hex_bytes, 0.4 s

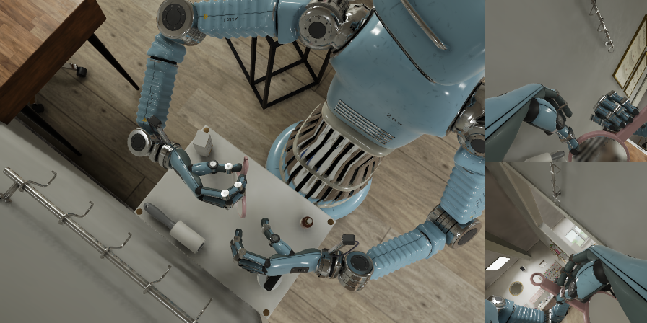R -9 887 176, 96 -5 29, 27 -24 -93, 14, tips 16 73 127, 25 102 128, 6 103 128, -11 103 122, -28 99 106. L 27 960 62, -47 32 82, 88 21 42, 51, tips 16 -55 128, 25 -123 127, 6 -123 127, -11 -124 122, -27 -127 106. Camera 1994, 0 97 23, 100 0 0

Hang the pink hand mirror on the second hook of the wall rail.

8038027FE800800800FF88008008008008008008008008008008008008008008007BB7D69A174492E96A9C57FE7B78067FF8438008008437FF80184480080083A801
